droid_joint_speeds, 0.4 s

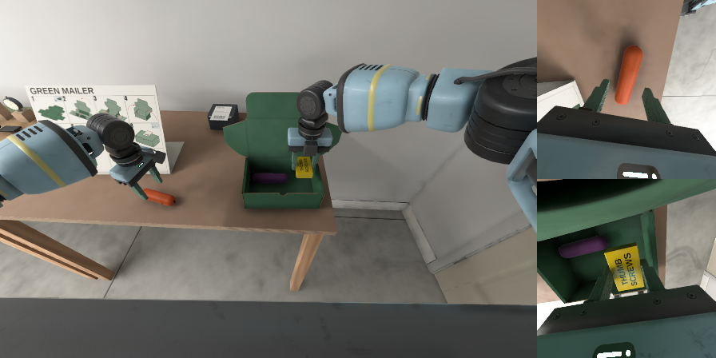R joints 117 14 -118 70 111 -70 49, 570 -101 118, 0 1 -100, 0 -100 -1, 47. L joints 87 54 -78 86 79 -85 -75, 520 373 65, 1 0 -100, -96 28 0, 58. Torso joints 484. Base. Camera 135 1 545, 66 1 -75, 1 -100 0

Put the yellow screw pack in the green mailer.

[0.00, 0.00, 0.00, 0.00, 0.00, 0.00, 0.00, 0.59, -0.02, -0.01, 0.00, -0.02, -0.01, 0.02, -0.01, 0.47, 0.000, 0.000, 0.000, 0.000]
